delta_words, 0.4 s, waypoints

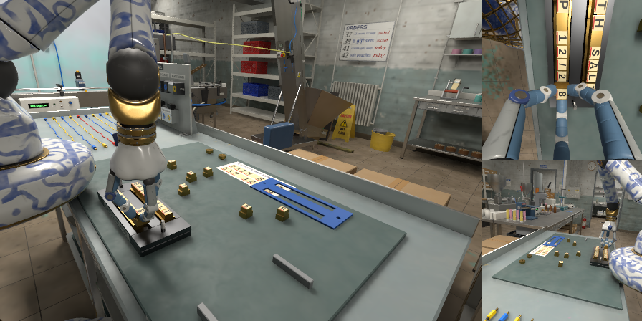R -178 273 426, -8 99 9, 97 6 22, 15, tips 0 -17 146, 14 8 146, -11 6 145. Base. Camera 346, 2 35 94, 100 -4 0

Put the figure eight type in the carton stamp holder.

R down 13 tipaway 0 close 14t500508496i492492495m504496498
